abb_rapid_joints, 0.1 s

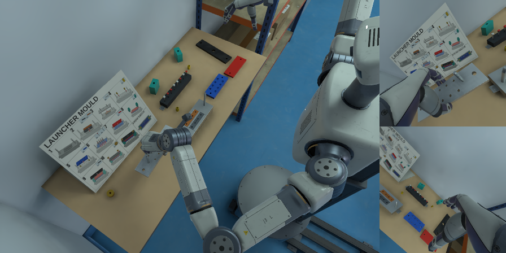R joints -5 127 31 119 107 -63 48, 461 -274 394, 0 0 -100, 100 0 0, 96, tips 15 -12 123, 21 106 124, 4 106 125, -13 107 122, -28 104 102. L joints 70 54 -66 106 55 -73 44, 602 239 159, 0 1 -100, -99 12 0, 52, tips 15 -14 124, 24 -80 125, 7 -81 125, -10 -42 56, -22 -42 51. Torso joints 666. Base. Camera 324 591 1045, 19 -48 -86, -93 -37 0
T_ROB_R: MoveAbsJ [-5.2,127.1,30.8,119.4,106.7,-62.7,47.9], vmax, fine, tool0;
T_ROB_R: g_MoveTo 96.0;
T_ROB_R: Set_thumb [14.9,-12.1,123.1];
T_ROB_R: Set_index [21.1,105.7,124.2];
T_ROB_R: Set_middle [3.9,106.3,125.3];
T_ROB_R: Set_ring [-12.6,106.7,121.6];
T_ROB_R: Set_little [-28.2,104.4,102.2];
T_ROB_L: MoveAbsJ [70.1,53.8,-66.3,105.7,55.5,-72.7,43.6], vmax, fine, tool0;
T_ROB_L: g_MoveTo 52.0;
T_ROB_L: Set_thumb [14.7,-13.5,124.4];
T_ROB_L: Set_index [24.2,-80.4,125.3];
T_ROB_L: Set_middle [6.6,-80.6,125.2];
T_ROB_L: Set_ring [-9.7,-42.2,56.0];
T_ROB_L: Set_little [-22.1,-42.3,50.8];
Set_torso [666.5];
Set_base [0.0,0.0,0.0];

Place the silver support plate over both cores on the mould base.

T_ROB_R: MoveAbsJ [-5.1,127.0,30.6,119.6,106.6,-62.7,48.0], vmax, fine, tool0;
T_ROB_R: Set_thumb [14.9,-12.0,123.1];
T_ROB_L: MoveAbsJ [72.6,48.1,-68.0,108.8,53.5,-78.0,50.2], vmax, fine, tool0;
T_ROB_L: g_MoveTo 37.1;
T_ROB_L: Set_thumb [17.5,-45.3,116.6];
T_ROB_L: Set_index [22.7,-64.0,122.5];
T_ROB_L: Set_middle [6.0,-64.1,121.2];
T_ROB_L: Set_ring [-9.8,-42.4,55.9];
T_ROB_L: Set_little [-21.5,-41.5,51.5];
